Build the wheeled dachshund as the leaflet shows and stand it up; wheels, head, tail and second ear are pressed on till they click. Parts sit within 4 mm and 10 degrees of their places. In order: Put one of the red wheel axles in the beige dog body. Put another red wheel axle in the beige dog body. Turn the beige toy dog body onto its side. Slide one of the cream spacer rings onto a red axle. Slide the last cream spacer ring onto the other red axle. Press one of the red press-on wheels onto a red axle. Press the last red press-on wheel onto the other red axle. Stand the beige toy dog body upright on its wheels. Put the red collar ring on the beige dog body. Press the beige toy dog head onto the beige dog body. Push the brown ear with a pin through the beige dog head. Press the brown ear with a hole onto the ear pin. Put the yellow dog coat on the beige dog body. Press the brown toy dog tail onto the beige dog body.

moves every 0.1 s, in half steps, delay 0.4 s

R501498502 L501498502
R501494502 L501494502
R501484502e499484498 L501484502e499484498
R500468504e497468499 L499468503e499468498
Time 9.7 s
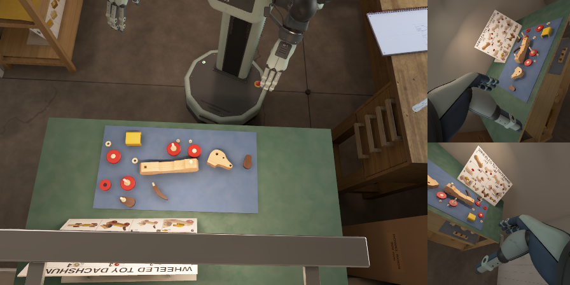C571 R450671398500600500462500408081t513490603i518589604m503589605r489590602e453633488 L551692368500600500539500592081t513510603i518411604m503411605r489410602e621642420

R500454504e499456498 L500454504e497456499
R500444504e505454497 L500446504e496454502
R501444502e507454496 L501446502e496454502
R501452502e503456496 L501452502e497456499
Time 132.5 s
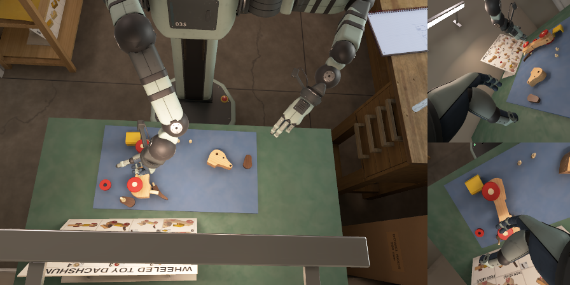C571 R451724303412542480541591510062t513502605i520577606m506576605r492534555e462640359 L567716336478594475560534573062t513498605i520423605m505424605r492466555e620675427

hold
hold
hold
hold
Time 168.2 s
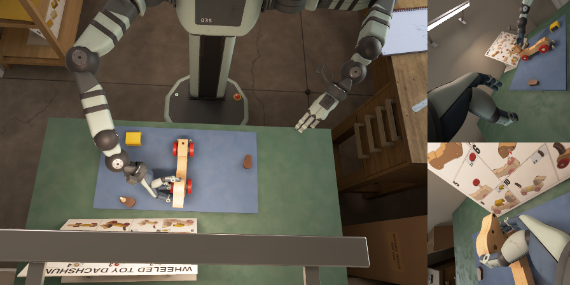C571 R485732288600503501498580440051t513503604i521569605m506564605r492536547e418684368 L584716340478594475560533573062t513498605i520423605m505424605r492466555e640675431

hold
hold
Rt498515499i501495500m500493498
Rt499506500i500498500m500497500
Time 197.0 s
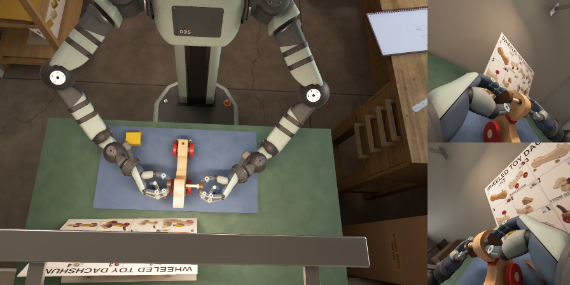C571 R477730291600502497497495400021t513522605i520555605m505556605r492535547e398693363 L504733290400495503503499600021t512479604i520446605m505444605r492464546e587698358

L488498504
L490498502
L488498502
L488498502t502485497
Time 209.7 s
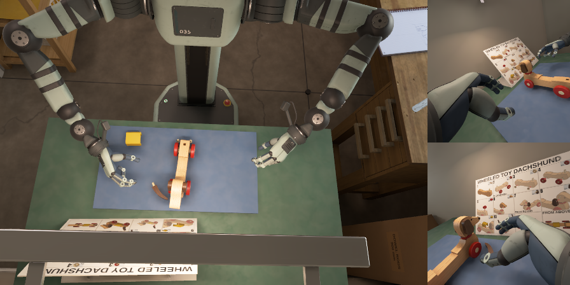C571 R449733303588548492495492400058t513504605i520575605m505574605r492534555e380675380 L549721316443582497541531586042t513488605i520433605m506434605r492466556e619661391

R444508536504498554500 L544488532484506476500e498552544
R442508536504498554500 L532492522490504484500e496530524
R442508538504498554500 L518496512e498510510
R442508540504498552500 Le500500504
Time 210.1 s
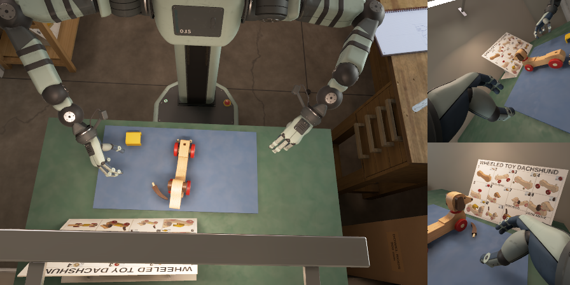C571 R437735311564577495500493400058t513504605i520575605m505574605r492534555e374667391 L563718324468593482556533576042t513488605i520433605m506434605r492466556e624674410

R444510540504500548500
R448510536502500540500
R458508528502500530500
R472504520502500520500
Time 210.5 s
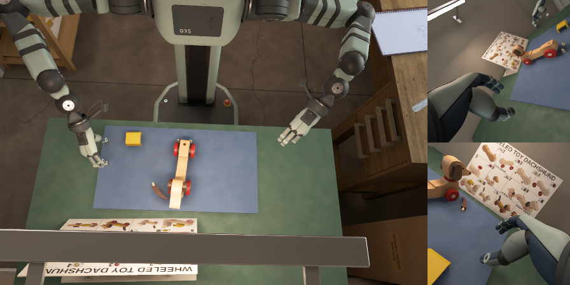C571 R423737318530595497503496400058t513504605i520575605m505574605r492534555e372666399 L569716328477595477561533572042t513488605i520433605m506434605r492466556e624683417

R486502510
R496500504
hold
hold
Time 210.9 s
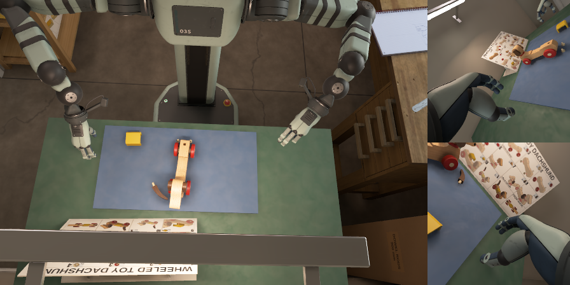C571 R413739325504600499504499400058t513504605i520575605m505574605r492534555e371668404 L569716328477595477561532573042t513488605i520433605m506434605r492466556e624682417

B499504500
B495515500
B489530500
R510494506 B485543500
B482550501
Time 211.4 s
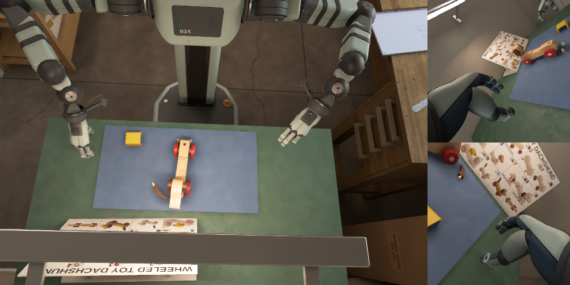C571 R411740326502600499504499400058t513504605i520575605m505574605r492534555e371668404 L569716328477595477561532573042t513488605i520433605m506434605r492466556e624682417

B482551501
B484544501
R490504498500500500500 L490498498500500498500 B489531500
B495515500
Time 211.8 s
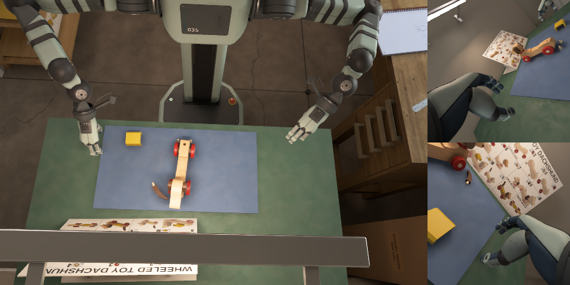C571 R421740329502600499504499400058t513504605i520575605m505574605r492534555e382668408 L578716331477595477561532573042t513488605i520433605m506434605r492466556e634683421

hold
hold
hold
hold
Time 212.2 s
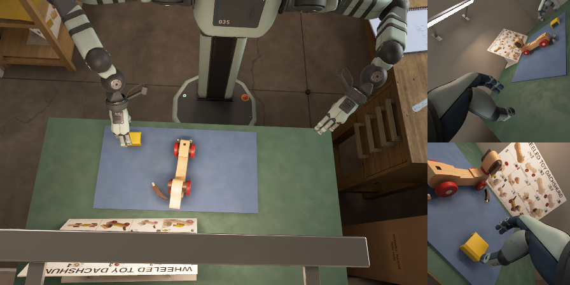C571 R442739336501600499504499400058t513504605i520575605m505574605r492534555e400668414 L600717339477594477560533573042t513488605i520433605m506434605r492466556e653682428

hold
hold
hold
hold
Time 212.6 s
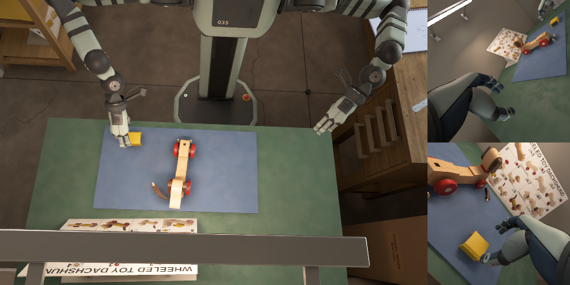C571 R440740335502600499504499400058t513504605i520575605m505574605r492534555e401668414 L597716338478595477561532573042t513488605i520433605m506434605r492466556e654682428

R498500502
hold
R502504504
R502520504
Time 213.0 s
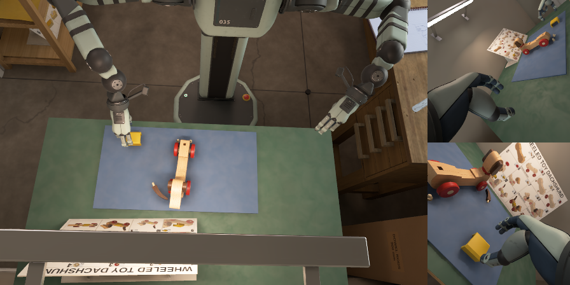C571 R442739336501600499504499400058t513504605i520575605m505574605r492534555e401668414 L599716338477595477560532573042t513488605i520433605m506434605r492466556e654682428

R502540504502502502500
R502552504
R502552504
R500546504
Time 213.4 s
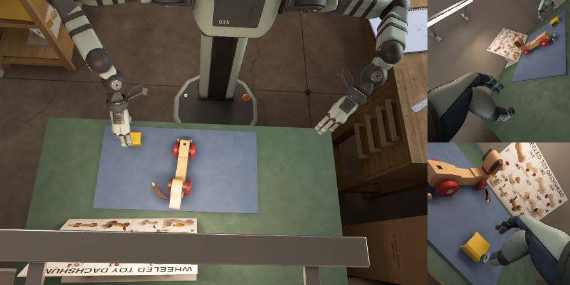C571 R442740336501600499504499400058t513504605i520575605m505574605r492534555e401668414 L599716338477595477561532573042t513488605i520433605m506434605r492466556e654682428

R500532504
R498514502
R500504502
hold
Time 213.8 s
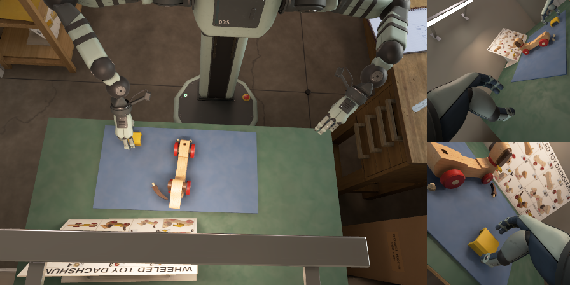C571 R442750336501600500503500400058t513504605i520575605m505574605r492534555e402667410 L599716338477595477561532573042t513488605i520433605m506434605r492466556e654682428

hold
R500498502t500503500i500498500m500497500
Rt500505500i500495500m500495500
Rt500505500
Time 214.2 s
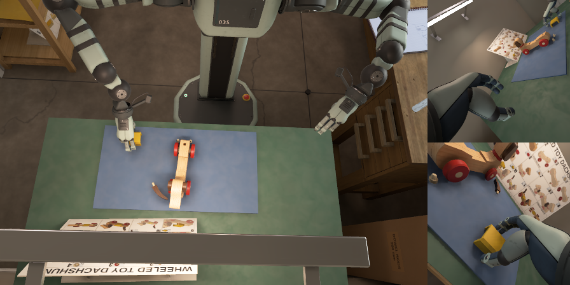C571 R442754336501600500503500400058t513504605i520575605m505574605r492534555e402668408 L599716338477595477561532573042t513488605i520433605m506434605r492466556e654682428

Rt500505500i500495500m500495500
Rt500504500i500495500m500495500
Rt500504500i500495500m500495500
Rt500504500i500495500m500495500
Rt499500500i500495500m500495500
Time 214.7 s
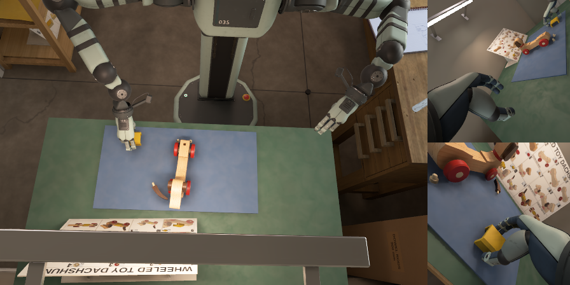C571 R442754336501600500503500400050t513508605i520571605m505570605r492534555e402668408 L599716338477595477561532573042t513488605i520433605m506434605r492466556e654682428

Rt500501500i500499500m500499500
Rt500507500i500498500m500497499
Rt501514498i499496499m500496498r500500497
Rt501517498i499494499m500494498
